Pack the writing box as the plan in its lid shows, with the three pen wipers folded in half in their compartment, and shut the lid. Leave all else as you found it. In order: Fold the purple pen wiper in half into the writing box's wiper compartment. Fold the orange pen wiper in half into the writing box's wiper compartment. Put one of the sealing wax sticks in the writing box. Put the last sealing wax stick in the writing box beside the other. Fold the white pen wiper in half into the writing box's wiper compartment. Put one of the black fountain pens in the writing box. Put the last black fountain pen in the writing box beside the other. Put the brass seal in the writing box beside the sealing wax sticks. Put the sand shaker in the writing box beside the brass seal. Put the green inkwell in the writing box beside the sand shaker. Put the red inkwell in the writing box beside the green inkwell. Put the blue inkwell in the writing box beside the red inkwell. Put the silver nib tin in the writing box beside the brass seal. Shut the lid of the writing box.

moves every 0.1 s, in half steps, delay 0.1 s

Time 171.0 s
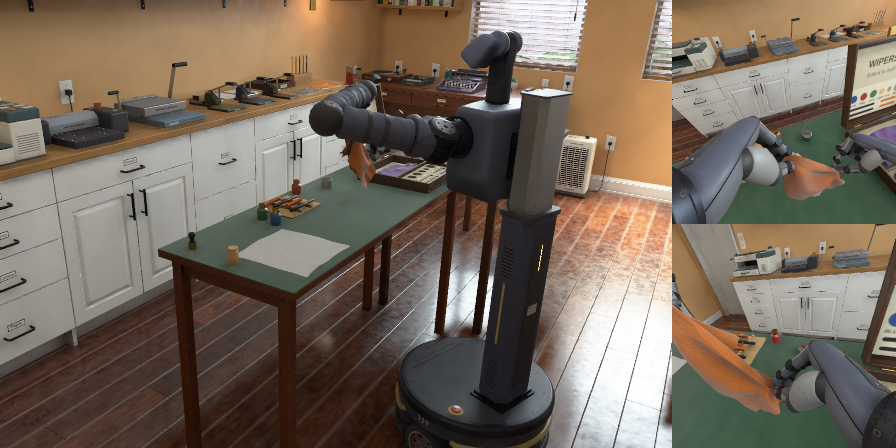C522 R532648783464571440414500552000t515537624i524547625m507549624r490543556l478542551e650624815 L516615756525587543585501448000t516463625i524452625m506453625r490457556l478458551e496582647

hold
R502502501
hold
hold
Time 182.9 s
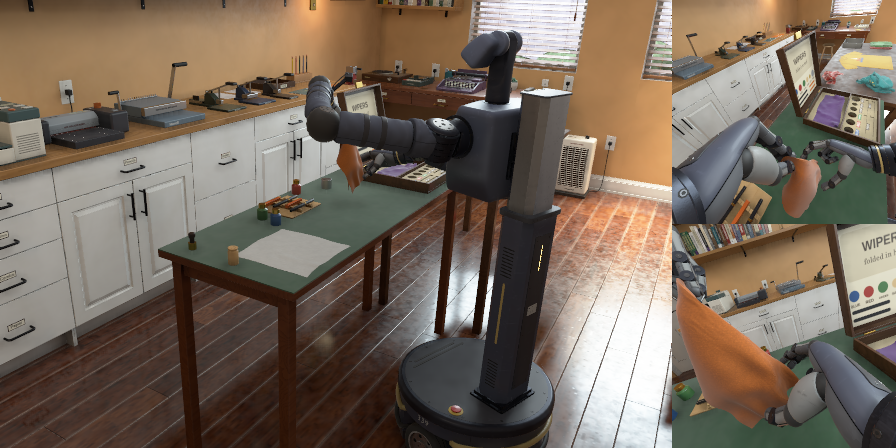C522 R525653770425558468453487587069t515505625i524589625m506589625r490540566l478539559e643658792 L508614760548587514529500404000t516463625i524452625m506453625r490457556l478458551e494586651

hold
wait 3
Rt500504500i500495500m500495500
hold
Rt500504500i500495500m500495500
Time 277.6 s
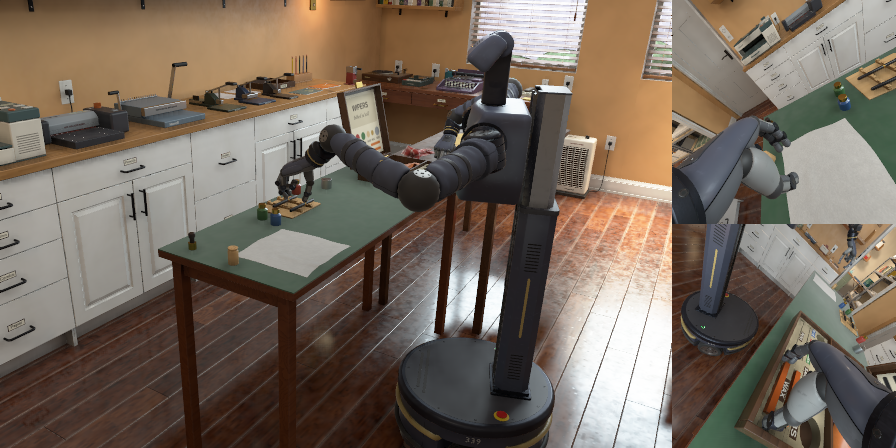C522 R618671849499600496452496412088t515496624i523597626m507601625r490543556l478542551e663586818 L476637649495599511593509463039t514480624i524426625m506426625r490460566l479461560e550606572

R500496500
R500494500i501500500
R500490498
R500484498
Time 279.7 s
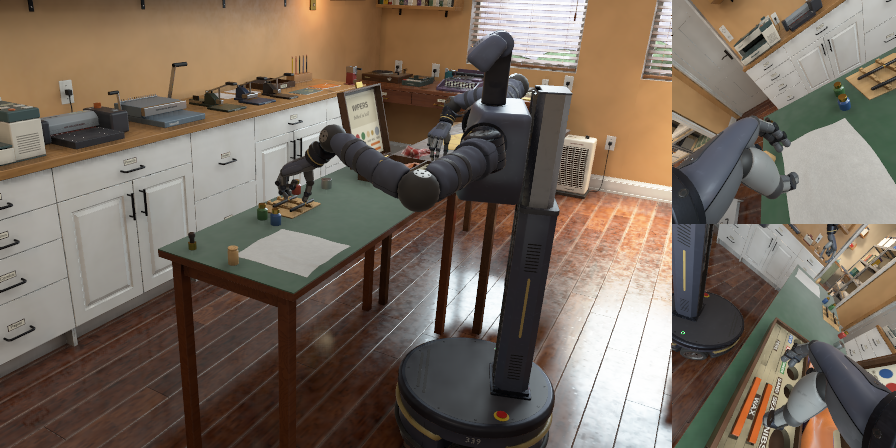C522 R609657846498600497442496418080t515499625i524594626m506594625r490541566l478539560e668582814 L476637649495599511593509463039t514480624i524426625m506426625r490460566l479461560e550606572

R469498488502504500500t500501500m500499500
R451496480502506500500t500506501i500498500m500497500r500500499l501500499 L498500498502500500500
R433494473502506500500t500501500i500501500m500499500r500499500l501500500 L497502496
R422494467502508498500t500504500i500498500m500498500r500500499l500500499 L497502496502502500500
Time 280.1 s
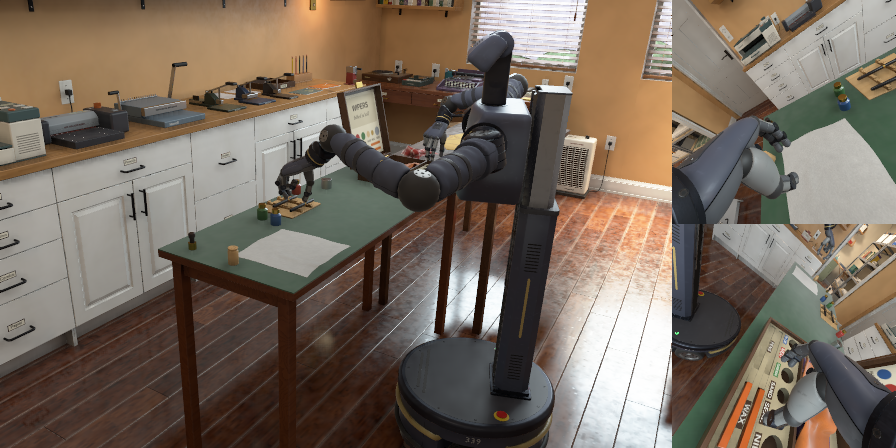C522 R601657843498600498440497420076t515502625i524593626m506592625r490540566l479539559e666582816 L475637649495599512593509463039t514480624i524426625m506426625r490460566l479461560e550606572

R415492463502510498500t500500499m500497500r500500501l500500501 L497502496502502500500
R414492461502512500500t500502500i500496500 L497502496504502497500
R418494458500512500500t500502500i500496500m500497500 L499502496t501501500
R420494457500512500500i500501500m500499500l500500499 L499502496504500499500
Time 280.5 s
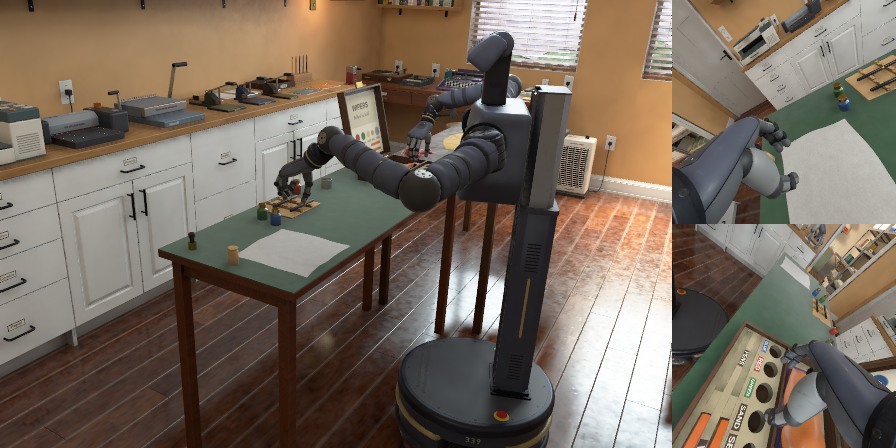C522 R584655835500600499434499425071t515504625i524590626m506590625r490540566l479539560e660584819 L475637648497599514592508462039t514480624i524426625m506426625r490460566l479461560e550606571

R420494457502512502500t500507500i500499500m500497500r500500498l500501498 L497502496504500499500
R421496455502514502500t500499500i500501500m500499500r500500499l501500500 L497504496504502499500
R424496450500514500500t500503500i500497500m500497500l501500500 L497504495504502499500t500501500i500499500m500499500
R428496450500514500500t500501500r500500501l500500501 L497504495504502497500
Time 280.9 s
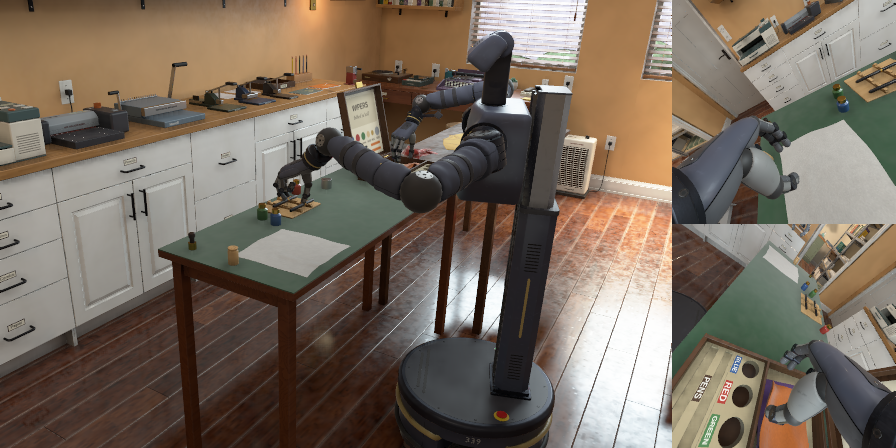C522 R567654825500600500427500432067t515507625i524590626m506587625r490540565l479539559e653587823 L474638648497599517592509462040t515481624i524426625m506426625r490460566l479461560e551606571

R430498447500514500500t500503500i500496500m500497500 L495502497504502497500
R431498445500516502500i500496500 L495502497504502499500
R435498442500516502500t500502500i500496500m500497500 L497504495506502499500
R439498441500516500500t500500499i500501500m500499500 L497504495505502497500
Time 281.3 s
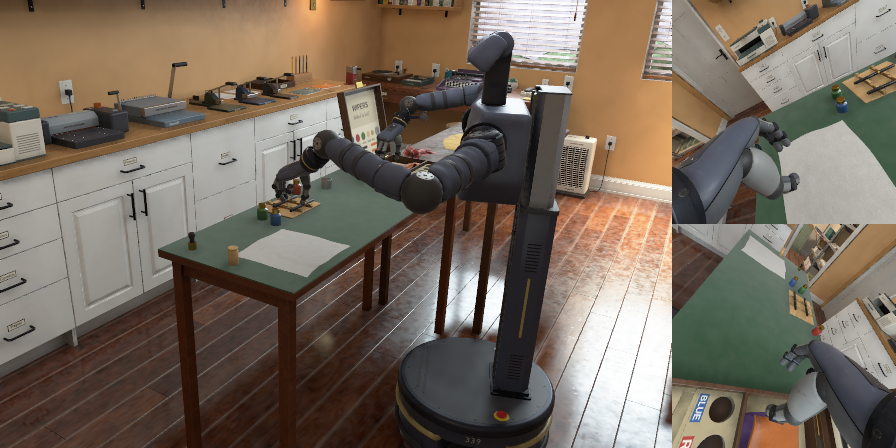C522 R552654814500600500420500440060t515509625i524585626m506584625r490540566l478539560e645592826 L474638647499598519592509461041t515481624i524425625m506425625r490460566l479461560e552607570

R440498439500516500500t500506500i500498500m500496500r500500498l501500499 L497504495505502497500t500501500i500499500m500499500
R438500437500518502500t500500499i500500499m500499500r500500499l501500500 L495506497505502497500
R440502435500520502500t500505500i500496500m500497500l500500499 L495506495505502497500
R439502433498520502500t500501500m500499500r500500501l500500501 L495504495505502497500
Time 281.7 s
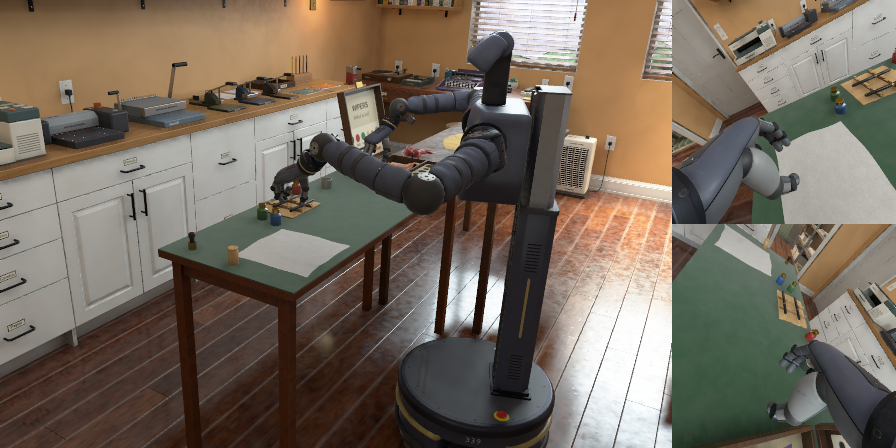C522 R539654801500600500413500450055t515512624i524584625m506581625r490540565l479539559e634600829 L473640646502597524591508460043t515482624i524424625m506424625r490460566l479461560e552607570

R439500431498520502500t500502500i500498500m500498499 L495506495505502497500t500501500m500499500
R441500431500522502500t500507499i500497499m500496499r500500499l500500499 L493506495505502497500
R441502431500524502500t500501500i500499500m500499500r501500500l501500500 L493508495505504497500t500501500i499499500
R443502430498524502500t500505500i500497500m500498500r500500499l500500499 L494508493507504494500
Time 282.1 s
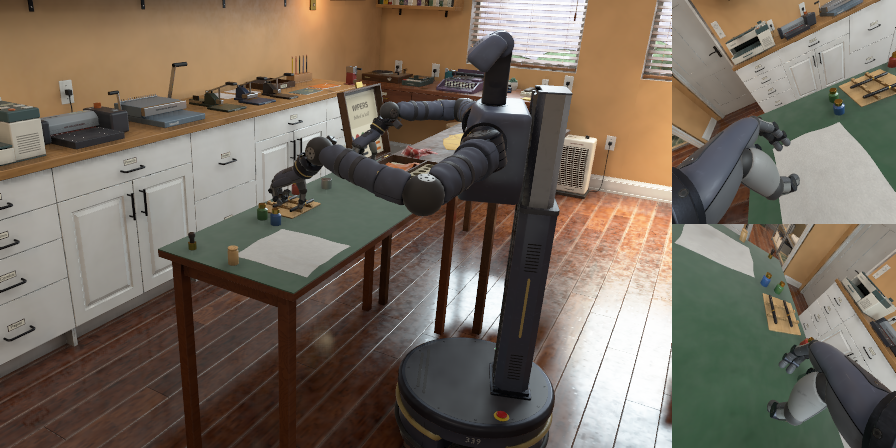C522 R526654786499600500407499464046t515517624i524580625m506578625r490540565l479539559e619611829 L472641645504596527591508458044t515483624i524424625m506423625r490460566l479461560e552608570

R442502428498522502500t500499501m500499501r500500501l500500501 L494508493507502494500t500501500i500499500m500499500
R444504428500522502500t500503500m500498500l500500501 L493506495507502496500i500499500
R446504427500524502500t500499500i500498500 L493506495507502496500t500501500i500499500
R448502427500524502500t500504500m500498500l500500499 L492508493507502494500
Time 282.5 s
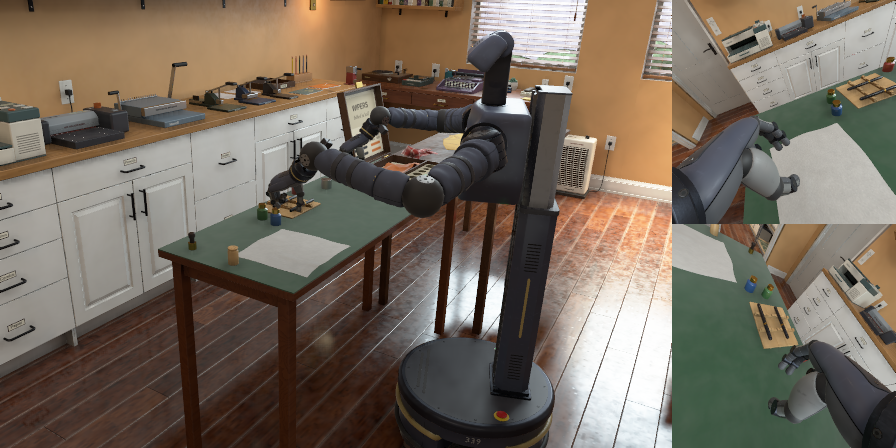C522 R513655771498600500402498480043t515519624i524578625m506577625r490540566l479539560e600621823 L470642644508594532590507457046t515483624i524423625m506422625r490460566l479461560e552609571

R450502425500522502500t499500500i500498500l500500499 L494508493505502495500t500501500i500499500m500499500
R454504424500522502500t500503500r500500499 L492508493505502495500
R457504423500522502500t500499500i500498500m500499500r499500500 L493508495505502495500t500501500i500499500m500499500
R461504422500522502500t500504500m500498500r500500499 L493510495507502494500t500501500
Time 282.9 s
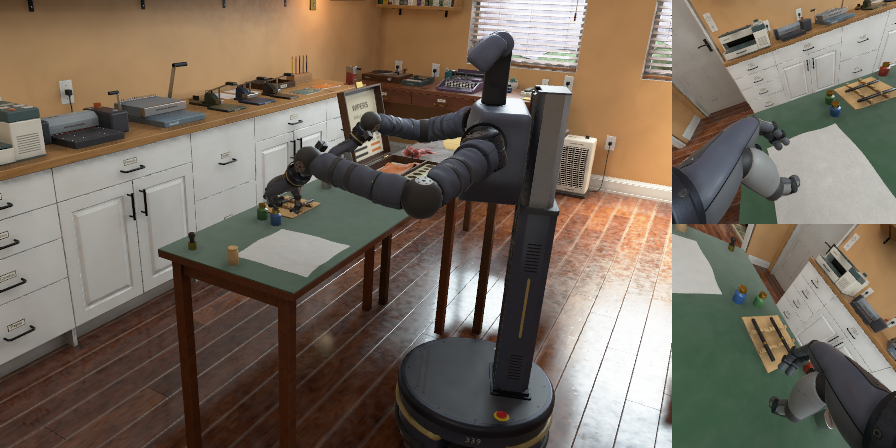C522 R503656755497600500400497497040t515520624i524575625m506575625r490540566l478539559e581628812 L469644643512592536590505456047t515484624i524422625m506422625r490460566l479461560e551610571

R464506417500522502500t500500501i500498500r500500501l500500501e423514432 L494510493507502494500t500502500i500499500m500499500
R470508414500524502500t500503500m500498500r501500500l501500500e426512428 L494510493507502496500t500501500
R473508412500524502500t500499500i500498500e430512420 L492508493505502497500t500501500i500499500m500499500
R477508411500524502500 L492510493505502495500i500499500
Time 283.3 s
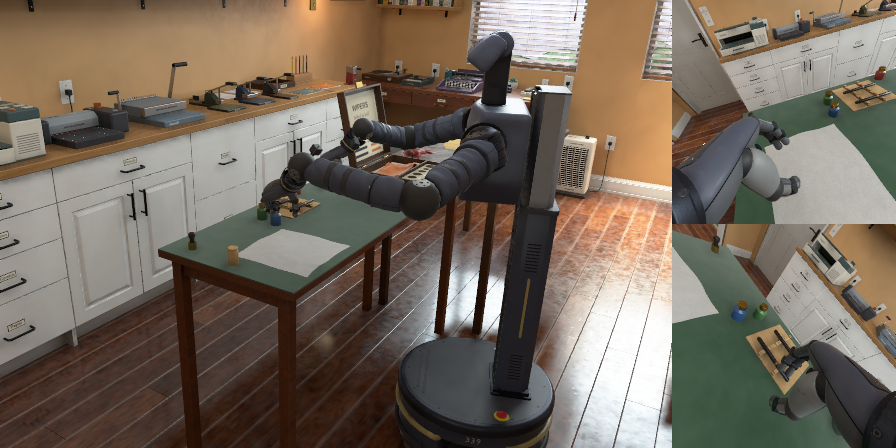C522 R496657737496600501401496515036t515522625i524573625m506573625r490540566l479539559e565631796 L468646642516590540589504455049t515486624i524421625m506421625r490460566l479461560e550612572

R479510410500522502500t500499500m500499500r499500500 L492510493507502494500t500501500i500498500m500499500
R481512410500522500500t500501500i500499500 L493512495507502494500
R484512411500520500500t500503499 L493510495505502495500t500501500m500499500
R484514411500518502500t501508499i500497500m500497500r500500498l500500499 L492508493505502495500
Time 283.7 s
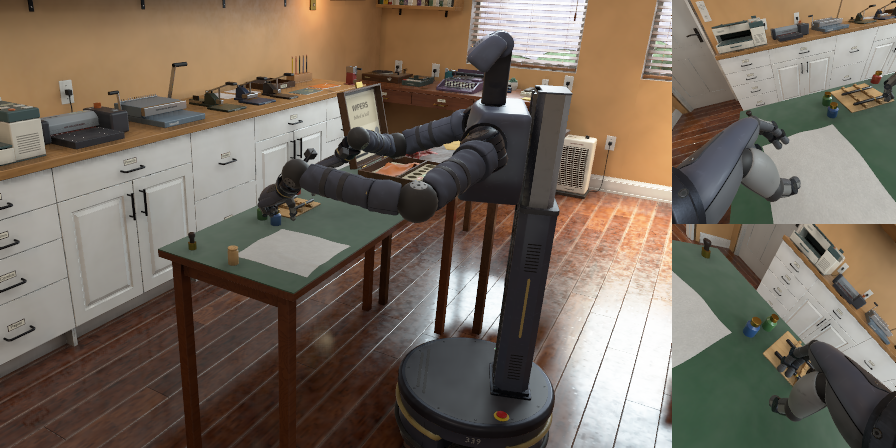C522 R491659718496600501405496531035t515522625i524572625m506572625r490540566l479539559e554634776 L466648641521587544588503453052t515486624i524419625m507420625r490460566l479461560e549613574

R486516413500518502500t500502500i500499500m500499500r501500500l500500501e469498408 L494508493507502494500t500502500i500499500m500499500
R486518415500516500500t500498500r500500501l500500501e473492410 L495510495507502494500
R486520415500514500500r500500501e476482415 L495510495505502495500m500499500
R491528416500510500500e477470421 L493508495505502495500
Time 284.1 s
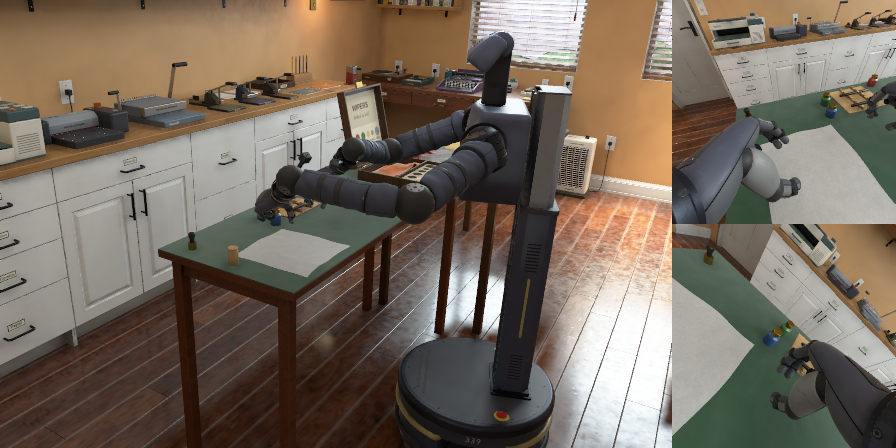C522 R488663700496600502410495543031t515524624i524570625m506570625r490540566l479539560e548632757 L465650640525584548588502452054t515488624i524419625m507419625r490460566l479461560e547615575

R494530422500508500500e479460429 L495508495505502495500i500499500m500499500
R496530431500508500500e485462436 L495508495505502497500
R497526447500506500500e491472447 L495504497504500497500
R499518465498504500500e495480464 L498502498504500497500
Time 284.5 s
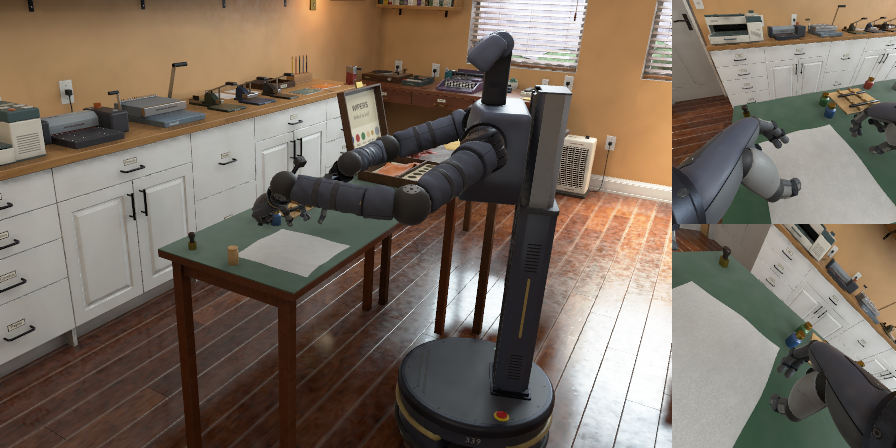C522 R486670684496600503413495548033t515523624i524570625m506571625r490540566l479539560e545625743 L464652638528582551587501451055t515488624i524418625m507418625r490460566l479461560e546616577

R498508482e499490484
Re499496494
R500500500500500500500
hold
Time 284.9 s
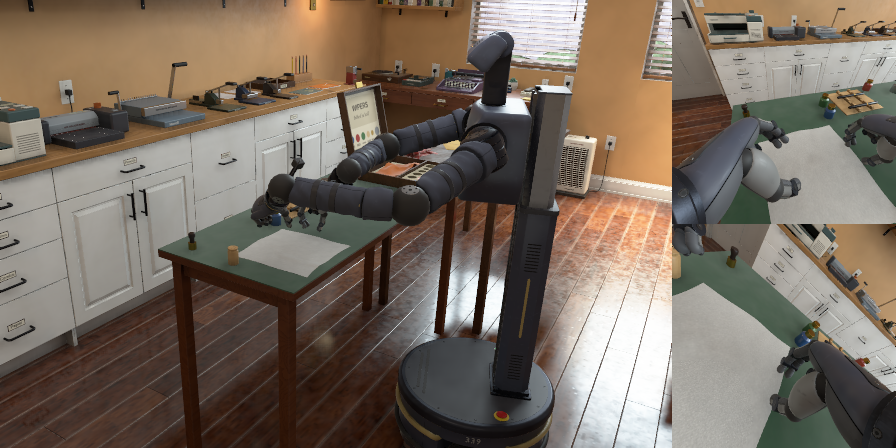C522 R486671680496600502413496550033t515523624i524570625m506571625r490540566l479539560e544623740 L464652638529581552587500451055t515488624i524418625m507418625r490460566l479461560e546617577

hold
hold
R502504500
R502508500
R502514500
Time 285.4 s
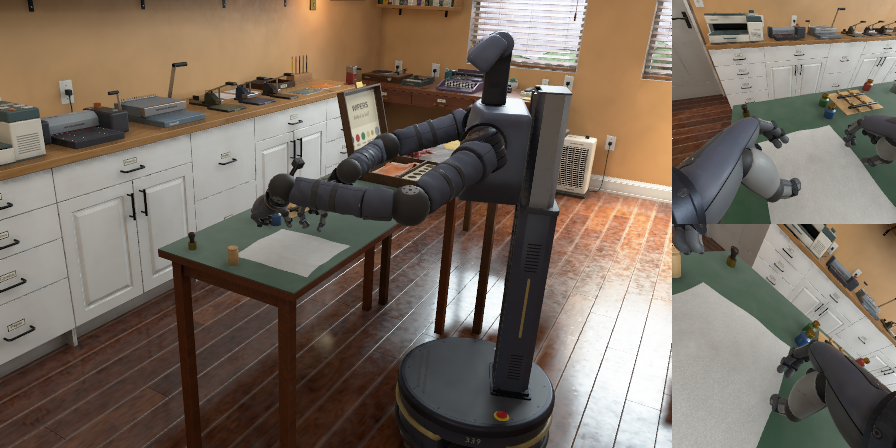C522 R486672680496600502413496550033t515523624i524570625m506571625r490540566l479539560e545624740 L464652638529581551587500451055t515488624i524418625m507418625r490460566l479461560e546617577

R500520502
R500522502
R500522500
R502518500
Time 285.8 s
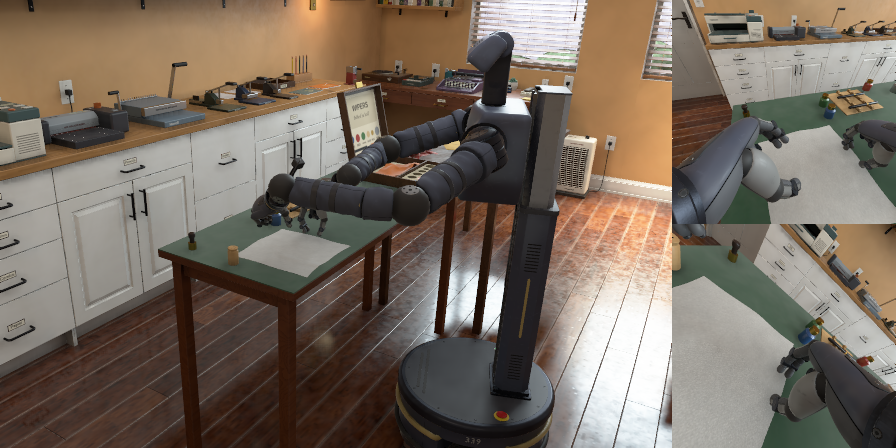C522 R486677680496600502413495550033t515523624i524570625m506571625r490540566l479539560e545626740 L464652638529581551587500451055t515488624i524418625m507418625r490460566l479461560e546617577

R502516500
R500512500
R500508500
Rt500500501
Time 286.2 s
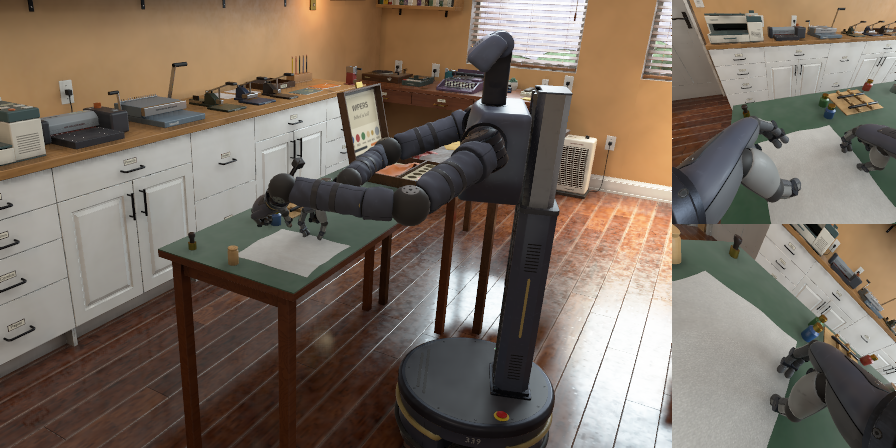C522 R487679680496600502413496550032t515523624i524570625m506571625r490540566l479539560e546627740 L464652638529581551587500451055t515488624i524418625m507418625r490460566l479461560e546617577

hold
R498508502
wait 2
Rt501505500i500496500m500495500
hold
Rt501505500i500496500m500495500
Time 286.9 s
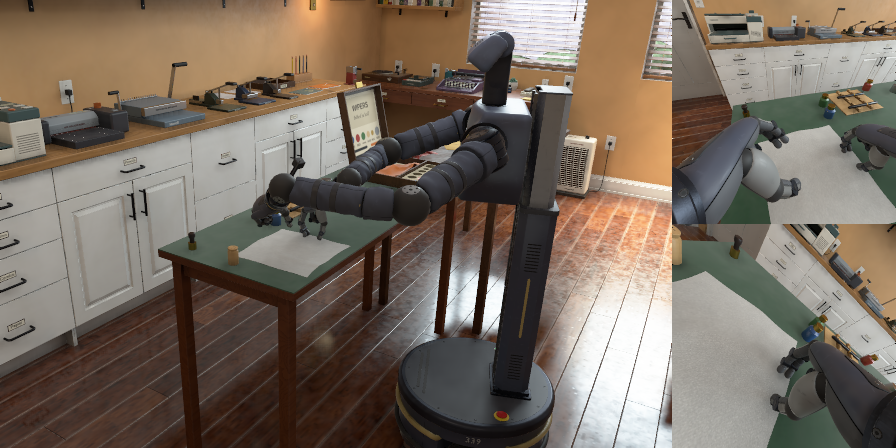C522 R487679680496600502413496549029t514524625i524568625m506568625r490540566l479539560e546627740 L464652638529581551587500451055t515488624i524418625m507418625r490460566l479461560e546617577

Rt501506500i500496500m500495500
Rt501501500i500496500m500495500
Ri500496500m500495500
Ri500496500m500495500
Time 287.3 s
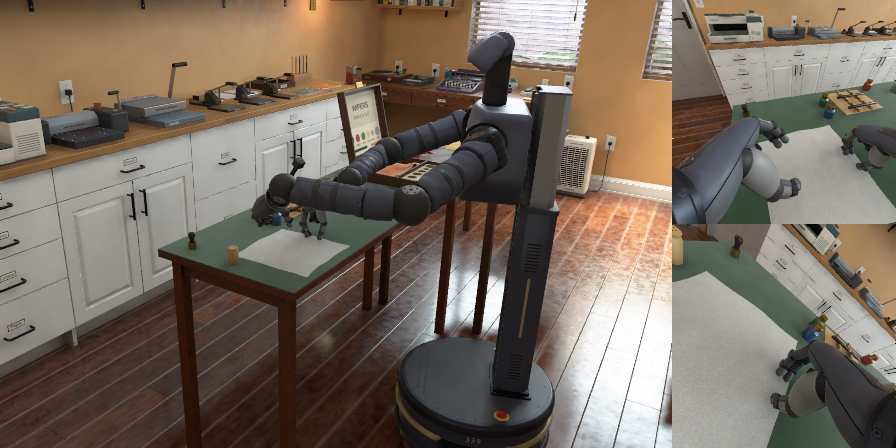C522 R487678680497600502413496549022t514525625i524563625m506562625r490540566l479539560e546627740 L464652638529581552587500451055t515488624i524418625m507418625r490460566l479461560e546617577

Ri500496500m500495500
Ri500495500m500495500
Ri500495500m500495500
Ri500495500m500495500
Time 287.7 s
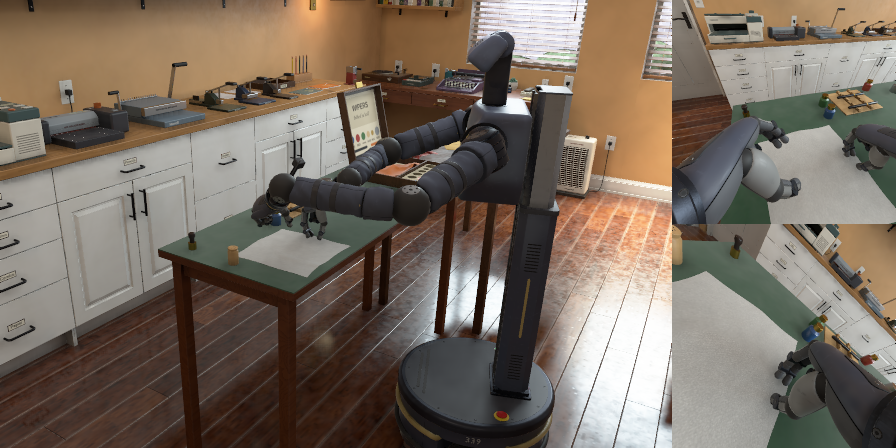C522 R487679680496600502413496549017t514524625i524558625m506555625r490540566l479539560e546627740 L464652638529581551587500451055t515488624i524418625m507418625r490460566l479461560e546617577

Ri500495500m500495500
Ri500495500m500495500
Ri500495500m500495500
Ri500495499
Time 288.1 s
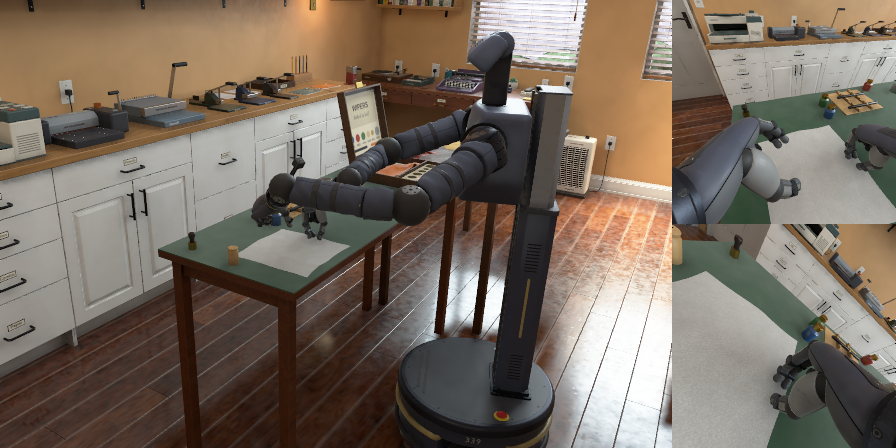C522 R487679680496600502413496549011t515524625i524552626m506549626r490540566l479539560e546627740 L464652638529581551587500451055t515488624i524418625m507418625r490460566l479461560e546617577

Rt501508499i499498499m500498499
Rt501518496i498495497m500495496r500500498l500500498
Rt501506500i500499500m500500499r500501500l500500499
Rt502515496i499497499m499496498r500500499l500500499
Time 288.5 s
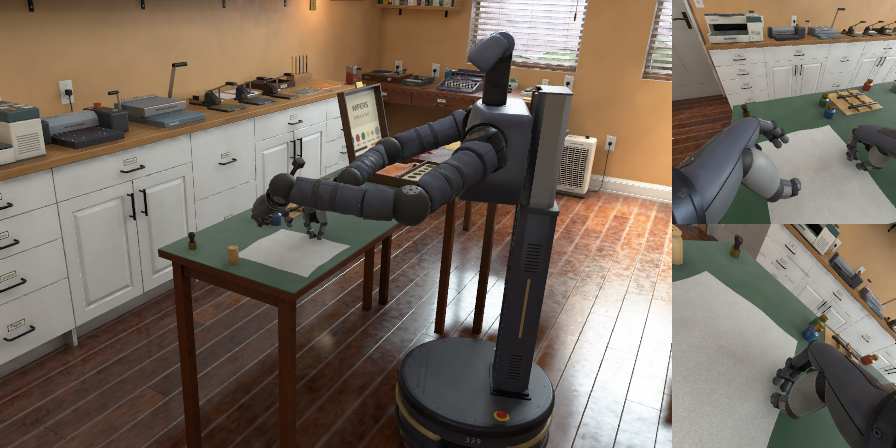C522 R487679680497600502413496549000t515530624i522546624m506544623r490540565l479539559e546627740 L464652638529581552587501451055t515488624i524418625m507418625r490460566l479461560e546617577

Rt503522492i498492497m499492496r500500497l500501498
Rt504530488i496488494m499489493l501500497
Rt503524490i497490495m499491494r500500497l501501497
R498504502m499492495r500500497l501501498
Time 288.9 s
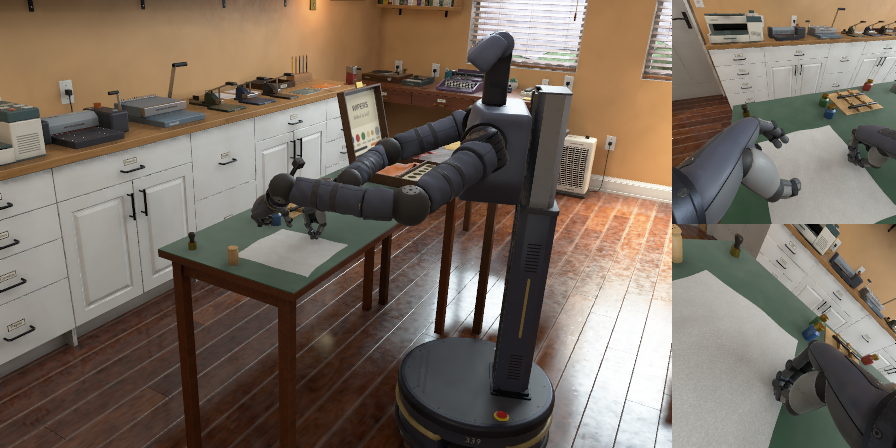C522 R487679680496600502413496549000t515538622i523544623m505541622r490540562l479540556e546627740 L464652638529581552587500451055t515488624i524418625m507418625r490460566l479461560e546617577

Rt503523490i496489495l500501498
Rr500500497l500500498
Ri497487494l500500498
R498502502t503524490r500501497l500501498
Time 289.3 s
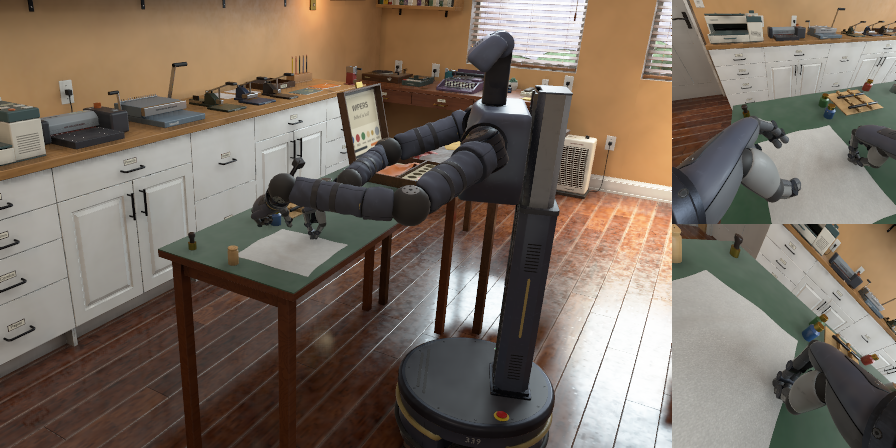C522 R487679680496600502413496550000t516538622i523545624m506541622r490540559l479540554e546627740 L464652638529581552587500451055t515488624i524418625m507418625r490460566l479461560e546617577

R498500502l500501498
R497496505500500502500
R497492505r499501499
R499486504t503524489
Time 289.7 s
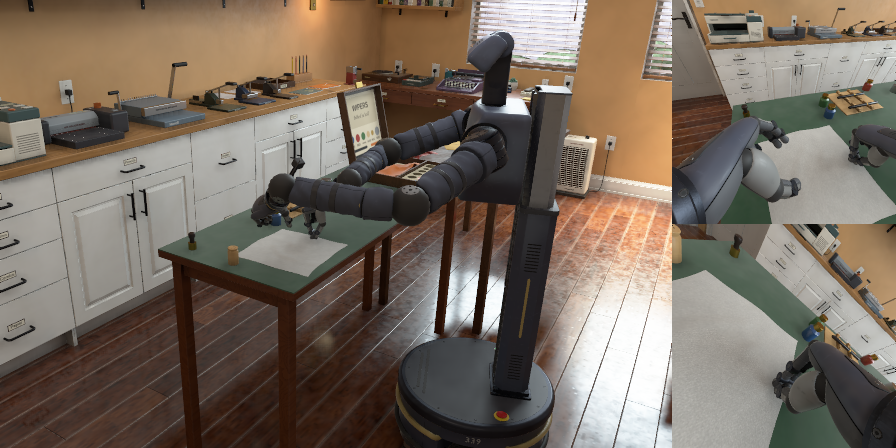C522 R486679681496600502413495550000t515539623i523545624m506541622r490541557l478541551e546627740 L464652638529581552587500451055t515488624i524418625m507418625r490460566l479461560e546617577

R500482502r500502499
R503478504
R503478504i496489494m499495495r500501499 L500500498
R503478504t502517493i498495497m500500498r499501498l500501498
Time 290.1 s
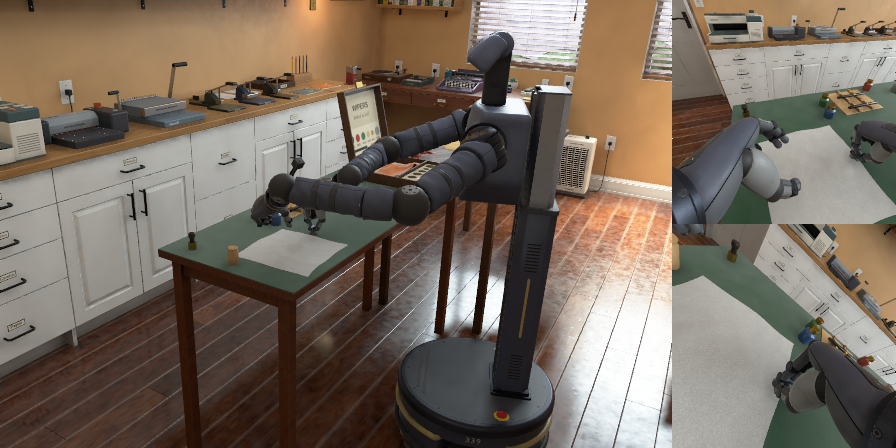C522 R486675681495600502413495549000t515539623i523545624m506541622r490543556l478541551e545625741 L464652638529581552587500451055t515488624i524418625m507418625r490460566l479461560e546617577

R503480504t500508497i499500499m500504500
R501486504t499498500i500503500m500506502r500501498 L500500502
R500492502t499496500i501502500m499505502r500500501l500500501
Rt499497501r500499503l501499503
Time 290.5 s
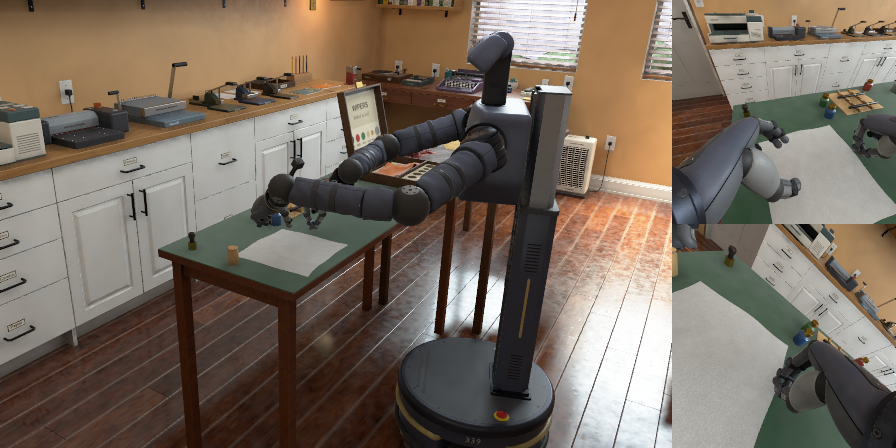C522 R487671682495600502413495549000t516539622i523549625m506547623r490544554l478542549e545624742 L464652638529581552587500451055t515488624i524418625m507418625r490460566l479461560e546617577

Rr500498504l501498504
Rt501510497i498495499m500495498r500499504
Rt502520492i497490496m499490495r500500502
Rt500499502i501507501m500508502r500499503l501498506
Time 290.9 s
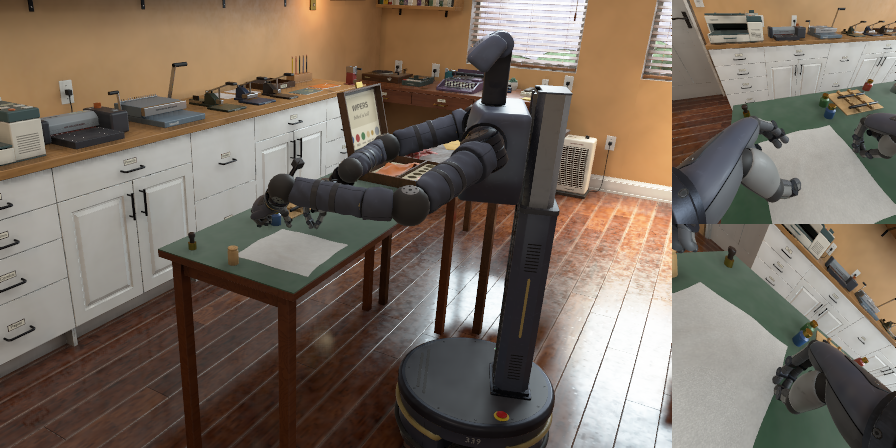C522 R487671682495600502413495549000t515540622i523548625m505547624r490542559l478541553e545624742 L464652638529581551587500451055t515488624i524418625m507418625r490460566l479461560e546617577

Ri502509502r500497504
Rt500491502i500510501m503512502r500498504
R498500500500500498500m502506500r500499503
R496502499t500493500i499507499m501507500r500500502
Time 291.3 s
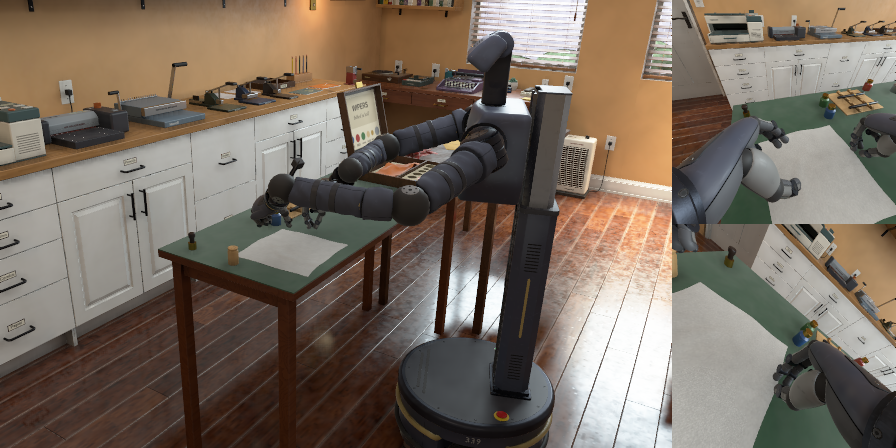C522 R487671682496600502413495549006t515536624i525558626m505557625r490539563l479539559e545624742 L464652638529581551587500451055t515488624i524418625m507418625r490460566l479461560e546617577

R496502499500500498500r500500502
R498504498499500496500t500493500i500507500m501507500
R498504498t500494500i500506500m500506500r500501501
R496508499498500498500t500493500i500507500m500507500
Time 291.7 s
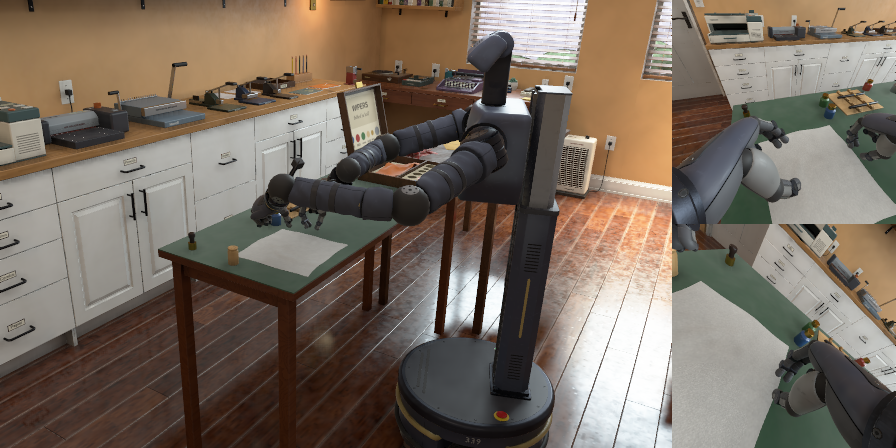C522 R486672681498600502413498550021t515529624i524565625m506565625r490539565l479539559e545624741 L464652638529581551587500451055t515488624i524418625m507418625r490460566l479461560e546617577

R496510499t500493500i500506500m500507500e500498498
R496514499t500493500i500506500m500507500e500498498
R496518499t500494500i500506500m500506500
R498520498500500498500
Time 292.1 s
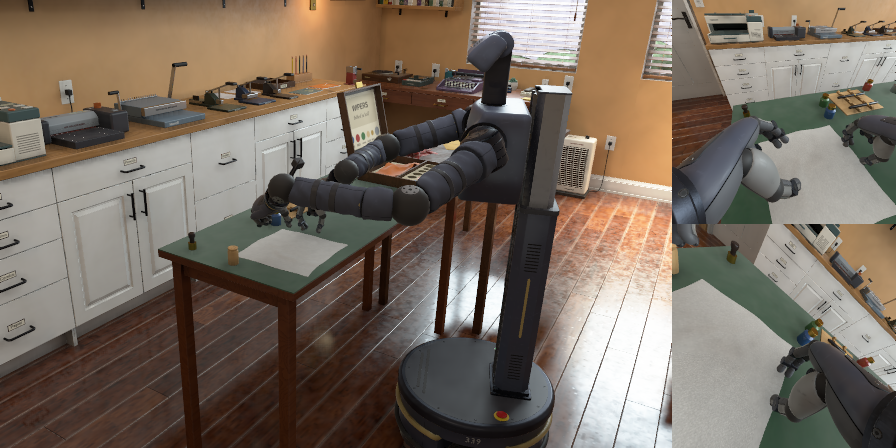C522 R485674681498600501413498550038t515520624i524573625m506574625r490540566l479539559e545624740 L464652638529581551587500451055t515488624i524418625m507418625r490460566l479461560e546617577

R500518498
R500516500
R500514502
R500510500
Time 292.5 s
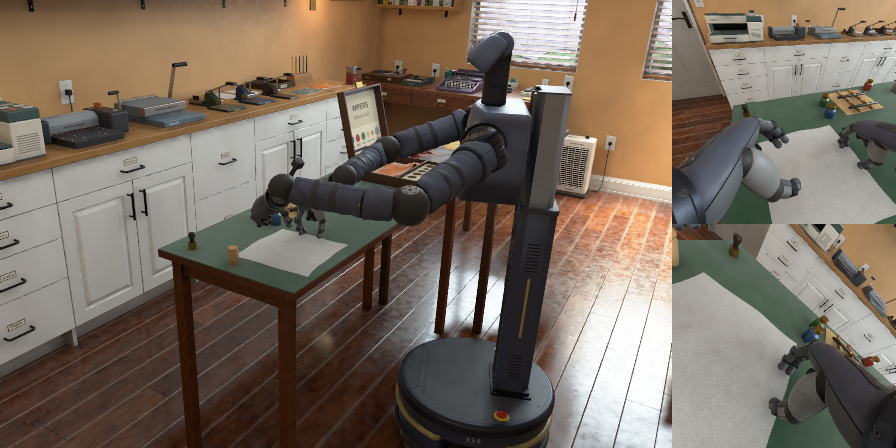C522 R485678681499600501413499550043t515518624i524576625m506576625r490540566l479539559e545626740 L464652638529581551587500451055t515488624i524418625m507418625r490460566l479461560e546617577

R500508500
R500506500
R500508500t501499501
hold
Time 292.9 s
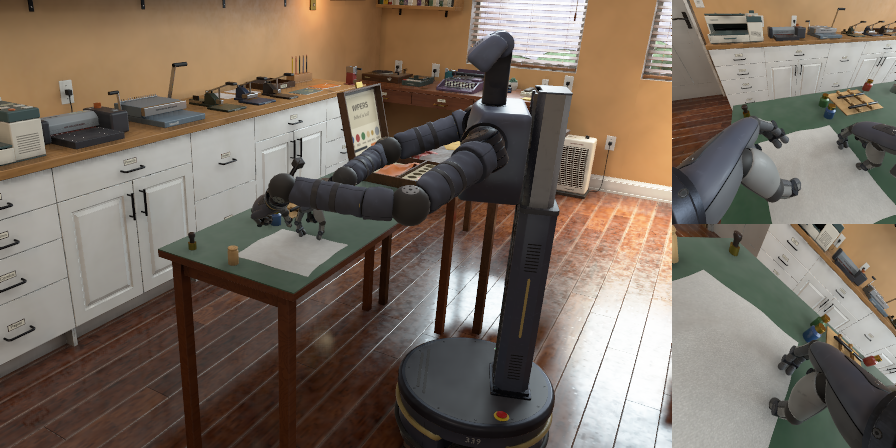C522 R485679681499600500413499550043t514518624i524576625m506576625r490540566l479539559e546626739 L464652638529581551587500451055t515488624i524418625m507418625r490460566l479461560e546617577

hold
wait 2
R500508502500500498500t502498500
hold
R500508500500500498500
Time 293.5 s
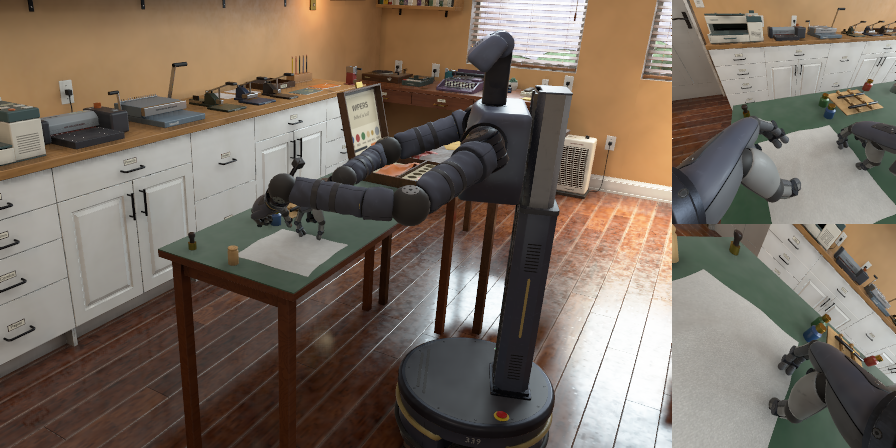C522 R485679681500600500413500549043t515517624i524576625m506576625r490540566l479539559e546626740 L464652638529581551587500451055t515488624i524418625m507418625r490460566l479461560e546617577

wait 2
Rt501503500i500496500m500497500
Rt501505500m500496500
R502508500t500505500i500496500
Rt500505500i500495500m500496500
Rt500505500m500496500
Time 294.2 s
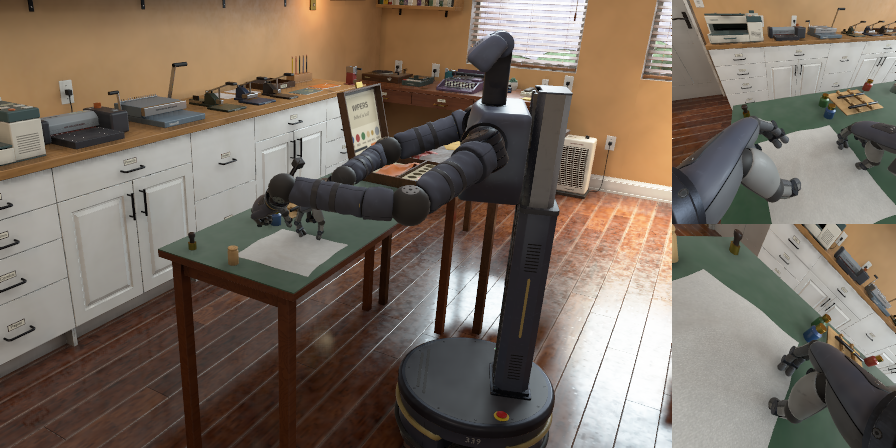C522 R485679681500600500413500549041t515518624i524575625m506573625r490540566l479539559e546626740 L464652638529581551587500451055t515488624i524418625m507418625r490460566l479461560e546617577

Rt500505500i499500500m500496500
Rt500506500m500496501
Rm500496501
Rt501507500i500499500m500495500
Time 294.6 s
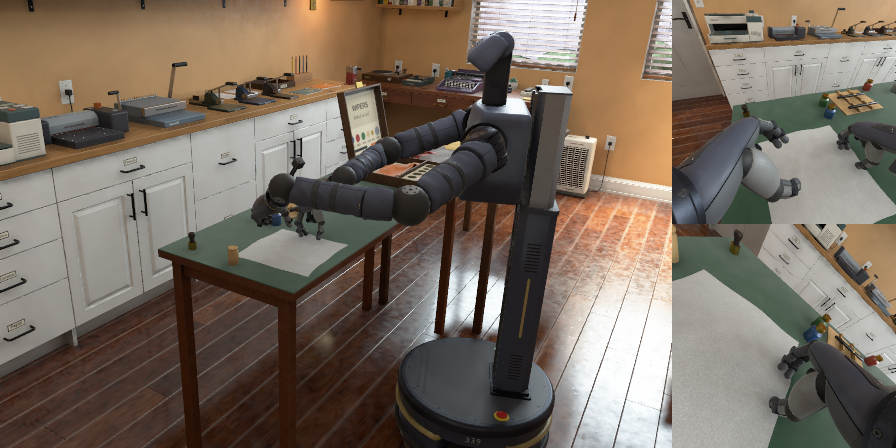C522 R485679681500600500413500549037t514520625i523576626m506569626r490540566l479539559e546626740 L464652638529581551587500451055t515488624i524418625m507418625r490460566l479461560e546617577

Rt501507500m500499500
Rt501504499m500499499
Rt501515496i500493499m500493497r500500499l500501499
Rt502526493i499488498m500487496r500500497l500500498
